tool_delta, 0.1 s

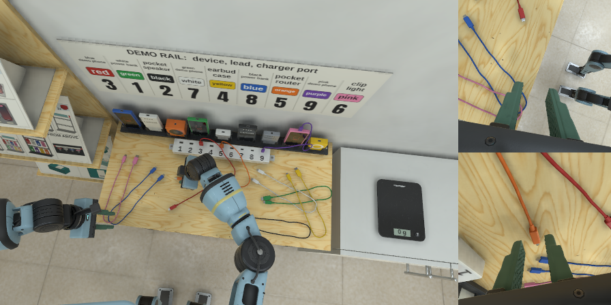R -174 1084 244, -42 91 4, -11 -1 -99, 27. L -384 965 76, 41 91 1, 2 0 -100, 30. Base. Camera 1123, 0 95 30, 100 0 0

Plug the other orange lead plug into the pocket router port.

R500501517500500500500 L500500500 B500500500
